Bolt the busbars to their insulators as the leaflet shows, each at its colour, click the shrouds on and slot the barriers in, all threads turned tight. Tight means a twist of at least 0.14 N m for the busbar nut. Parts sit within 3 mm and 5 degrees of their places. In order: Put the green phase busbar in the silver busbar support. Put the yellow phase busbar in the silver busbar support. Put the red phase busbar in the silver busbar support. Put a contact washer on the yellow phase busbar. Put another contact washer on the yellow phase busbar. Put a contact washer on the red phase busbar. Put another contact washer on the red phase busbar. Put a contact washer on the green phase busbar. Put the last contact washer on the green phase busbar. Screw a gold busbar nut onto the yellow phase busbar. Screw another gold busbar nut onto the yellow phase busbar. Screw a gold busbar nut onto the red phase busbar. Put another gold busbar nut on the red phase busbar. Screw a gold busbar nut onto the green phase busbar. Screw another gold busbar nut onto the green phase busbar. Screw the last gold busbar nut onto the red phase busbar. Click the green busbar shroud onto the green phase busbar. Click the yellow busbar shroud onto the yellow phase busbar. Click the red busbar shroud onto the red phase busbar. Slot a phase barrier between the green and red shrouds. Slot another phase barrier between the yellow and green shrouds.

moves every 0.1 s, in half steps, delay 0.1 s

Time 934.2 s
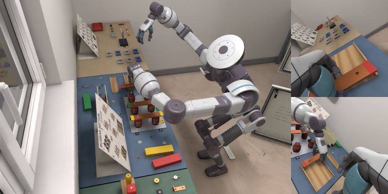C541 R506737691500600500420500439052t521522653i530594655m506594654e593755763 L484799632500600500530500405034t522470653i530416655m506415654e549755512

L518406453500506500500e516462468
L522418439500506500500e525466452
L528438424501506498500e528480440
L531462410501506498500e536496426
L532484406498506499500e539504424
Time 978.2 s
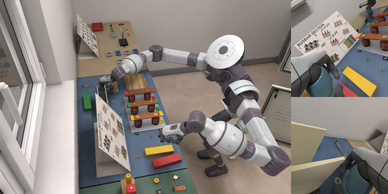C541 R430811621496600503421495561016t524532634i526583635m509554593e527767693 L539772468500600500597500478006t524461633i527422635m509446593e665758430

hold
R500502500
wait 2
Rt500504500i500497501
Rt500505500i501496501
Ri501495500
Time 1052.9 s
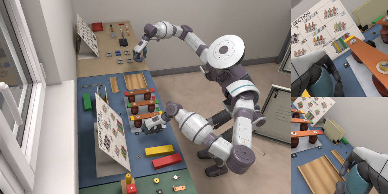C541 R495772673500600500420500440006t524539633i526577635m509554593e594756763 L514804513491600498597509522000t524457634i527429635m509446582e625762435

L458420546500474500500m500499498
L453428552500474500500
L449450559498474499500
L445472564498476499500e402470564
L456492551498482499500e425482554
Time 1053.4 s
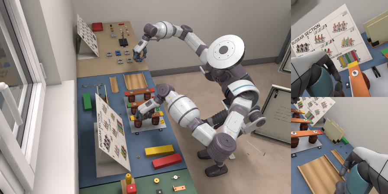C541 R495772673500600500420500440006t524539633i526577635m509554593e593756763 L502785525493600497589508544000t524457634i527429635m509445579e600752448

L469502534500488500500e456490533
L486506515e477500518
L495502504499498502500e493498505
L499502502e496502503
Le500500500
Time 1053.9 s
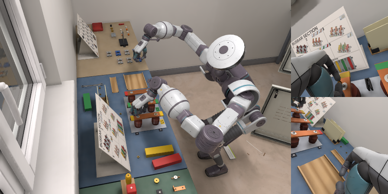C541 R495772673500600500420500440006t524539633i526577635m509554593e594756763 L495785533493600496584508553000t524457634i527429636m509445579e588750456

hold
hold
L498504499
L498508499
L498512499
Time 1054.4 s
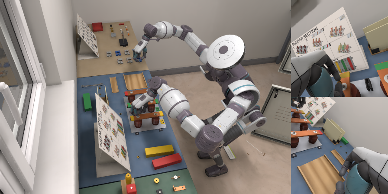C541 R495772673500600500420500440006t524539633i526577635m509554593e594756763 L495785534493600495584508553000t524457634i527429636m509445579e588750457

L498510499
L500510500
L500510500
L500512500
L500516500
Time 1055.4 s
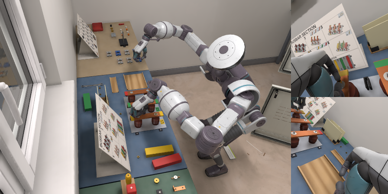C541 R495772673500600500420500440006t524539633i526577635m509554593e594756763 L495788533493600496584509553000t524456632i527428636m509445579e588752456

hold
hold
L500500500
hold
hold
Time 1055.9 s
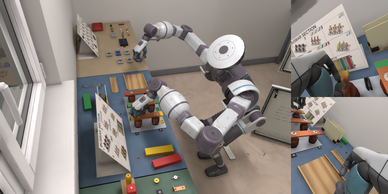C541 R495772673500600500420500440006t524539633i526577635m509554593e594756763 L494788533493600496584508553000t524457634i527429636m509444578e588752456

hold
hold
Lt500496498i500504498
Lt500499500i500501500
Lt500501500i500499500
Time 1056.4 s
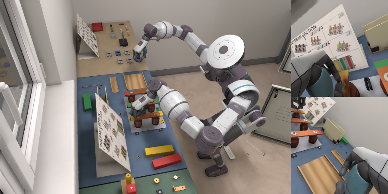C541 R495772673500600500420500440006t524539633i526577635m509554593e594756763 L494788533493600495585508553000t524457634i527430635m509444578e588752456

hold
Lt500502500i500498500
Lt500502500i500498500
Lt500505500i499494500m500501504
Lt500503500m500501507
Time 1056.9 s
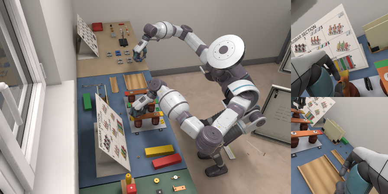C541 R495772673500600500420500440006t524539633i526577635m509554593e594756763 L494788533493600495585508553003t524459634i527427635m509444578e588752456

Lm500500507
Lm500500508
L503506495i500499500m500500507
L512514486m500501506
L519516485
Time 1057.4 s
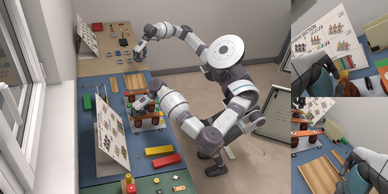C541 R495772673500600500420500440006t524539633i526577635m509554593e594756763 L495789533493600495585508553008t524462634i526422636m509445591e588752456

L522508496
L510502516
L486500540
L466500536e461494532
L455502513e476490521
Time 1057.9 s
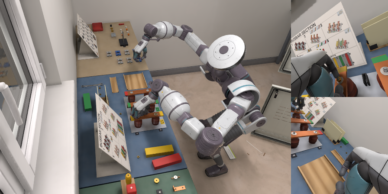C541 R495772673500600500420500440006t524539633i526577635m509554593e594756763 L496790536493600496584508553009t524462634i526420636m509446593e588754456

L473500479t500499499i500502499e500500500
L508498454e532504474
L534500461
L543500482
L528504516
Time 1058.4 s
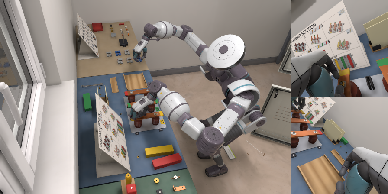C541 R495772673500600500420500440006t524539633i526577635m509554593e594756763 L496790531493600495584509553008t524462633i526422635m509446593e589753455

L493500544t500499500
L466500541
L457502514i500502500e472496524
L473502479e504492497
L508498454
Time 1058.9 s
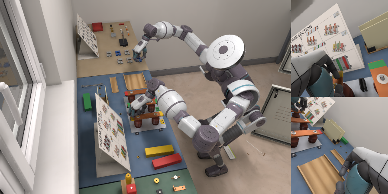C541 R495773674500600500420500440006t524539633i526577635m509554593e594756763 L491791536493600495585508553007t524461633i526422635m509446593e585753459

L534498459
L547500479
L530500507t492496498
L495502540
L465502541t500499500
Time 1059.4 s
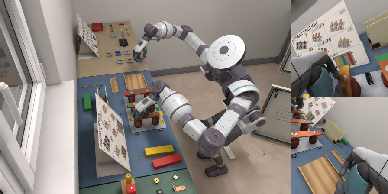C541 R495772672500600500420500440006t524539633i526577635m509554593e593756763 L498790533492600496584509553007t523461633i526422636m509446593e590753454

L456502516t501500500e476492521
L473500479
L508496454
L534500461
L543502482
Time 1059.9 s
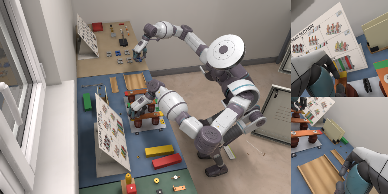C541 R495772674500600500420500440006t524539633i526577635m509554593e594756763 L493790532493600495585508553010t527464634i526422636m509446593e587753457

L525504517t498498500
L493502544e468492526
L468500540e460490533
L457500514e472498524
L473500479e500502500
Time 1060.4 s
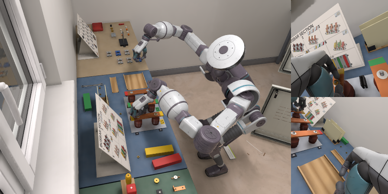C541 R495772673500600500420500440006t524539633i526577635m509554593e593756763 L493790537493600495585508553007t524461633i526422636m509446593e586753458

L508500454e532502474
L534498459
L543502482t497497499
L525504517
L492502546
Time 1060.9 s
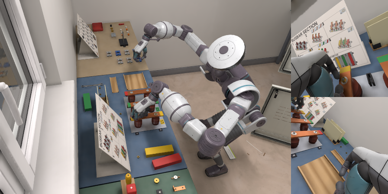C541 R495772673500600500420500440006t524539633i526577635m509554593e594756763 L498790531493600496584509553007t524462633i526422636m509446593e591753454

L468500540e460494533
L458500512e476494521
L473500477e504496497
L508500454
L522498457
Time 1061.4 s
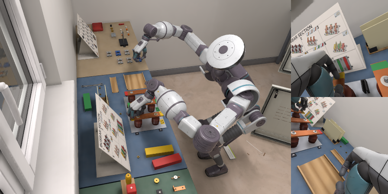C541 R495772673500600500420500440006t524539633i526577635m509554593e594756763 L491790534493600495585508553008t526462633i526422636m509446593e585753458

L514502469
Lt498496499
hold
hold
hold
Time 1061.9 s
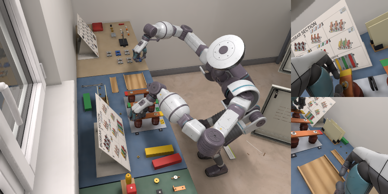C541 R495772673500600500420500440006t524539633i526577635m509554593e593756763 L494791529493600496584508553007t523461633i526422636m509446593e590753454

L502498501t501500500
L502500501
hold
hold
hold
L520500510
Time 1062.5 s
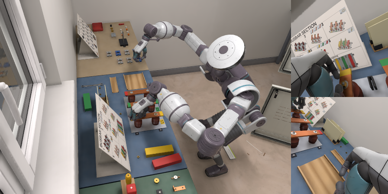C541 R495772673500600500420500440006t524539633i526577635m509554593e594756763 L494790530493600495585508553006t524461633i526422636m509446593e590753454

L534500522t501501500
L513498536
L480498544e460490534
L459502526e468490526
L458504499
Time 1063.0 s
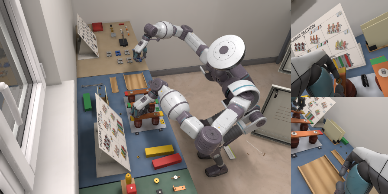C541 R495772673500600500420500440006t524539633i526577635m509554593e594756763 L495790537493600496584509553008t525462633i526421636m509446593e587753457

L487500464t499499500
L522500453
L541500472t498499500
L538502500t497497499
L509502534e485494512
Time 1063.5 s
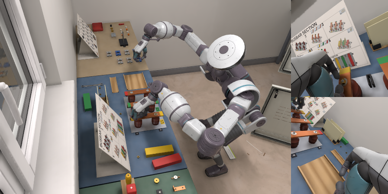C541 R495772673500600500420500440006t524539633i526577635m509554593e594756763 L497790531493600496584509553007t524462633i526422636m509446593e590754454

L478500547t500499500e460488534
L459500526e468490526
L462502496t501500500e484502514
L490500463e516506486
L522500453e539504468
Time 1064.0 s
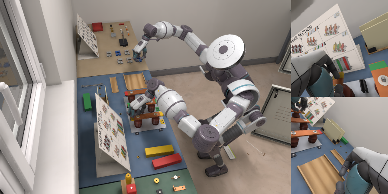C541 R495772674500600500420500440006t524539633i526577635m509554593e594756763 L491790536493600495585508553007t524461633i526422636m509446593e585752459

L541498474e534502473
L538502500t496497499e518498487
L510502532t499499500
L478498547
L459502526
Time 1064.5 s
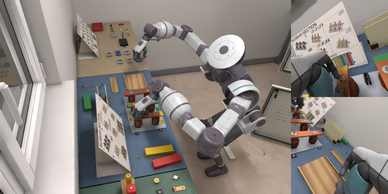C541 R495772673500600500420500440006t524539633i526577635m509554593e594756763 L497790534492600496584509553008t524461633i526420636m509446593e589752455

L462504496
L489500465
L522498453e539502468
L541498472e537494472
L538502500t497497499
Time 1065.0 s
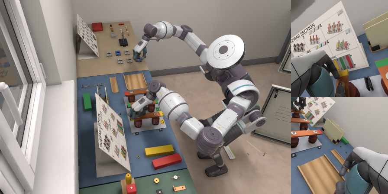C541 R495772673500600500420500440006t524539633i526577635m509554593e594756763 L495790531493600495584508553009t525463634i526422636m509446593e588753456

L509502534t499499499
L478502547
L459500526
L462502496
L489500465e515500488
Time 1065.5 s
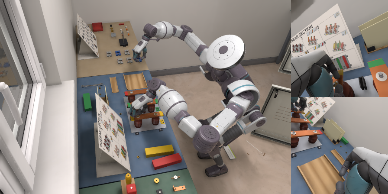C541 R495772674500600500420500440006t524539633i526577635m509554593e594756763 L492790537493600495584508553007t524461633i526422636m509446593e585753458

L522498453e538500470
L541500472e538498470
L541502494t494497499
L511502531
L478500547t500499500
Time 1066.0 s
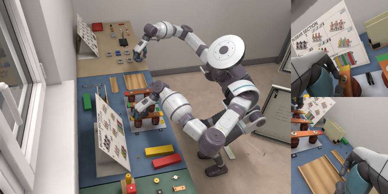C541 R495772673500600500420500440006t524539633i526577635m509554593e594756763 L499790532492600496584509553007t523462633i526422636m509446593e591753454

L458500528t501500500
L461502498
L490500463e519498485
L520498452
L529498470
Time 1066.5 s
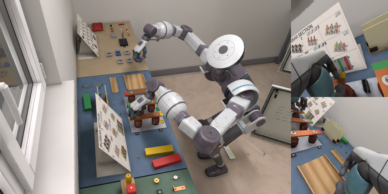C541 R495772673500600500420500440006t524539633i526577635m509554593e594756763 L492790534493600496585508553008t530463634i526422636m509446593e586753458

L522502491t493497499
L504502513502500496500t497498499
L492500520503500495500t499499500
L492500516
L496500507t501500500
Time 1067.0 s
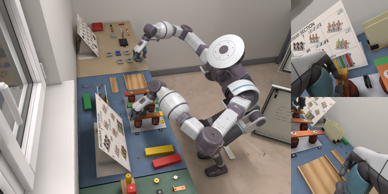C541 R495772673500600500420500440006t524539633i526577635m509554593e594756763 L495790534495600497585506553007t523461633i526422636m509446593e588753456

hold
L500500500
hold
hold
hold
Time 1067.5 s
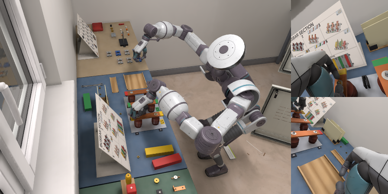C541 R495772673500600500420500440006t524539633i526577635m509554593e594756763 L494790534495600497585506553007t524461633i526422636m509446593e587753457

hold
L501500498
L499502497
hold
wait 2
L500496500501500498500t500499500i500501500
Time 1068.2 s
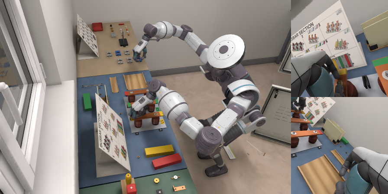C541 R495772673500600500420500440006t524539633i526577635m509554593e594756763 L494790534495600497585506553007t524461633i526422636m509446593e587753457

L499494502
L499494502
L500498500
hold
hold
Lt500497500i501504500
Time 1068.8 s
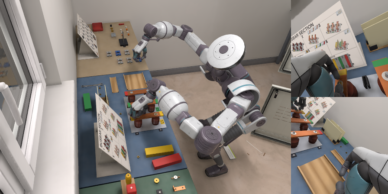C541 R495772673500600500420500440006t524539633i526577635m509554593e594756763 L494789534496600497585505553006t524460633i526423636m509446593e587753457

Lt500496500i501505500
Lt500496500i501505500
Lt500496500i501505500
Lt500502500i500505500
Lt500497497i500505497
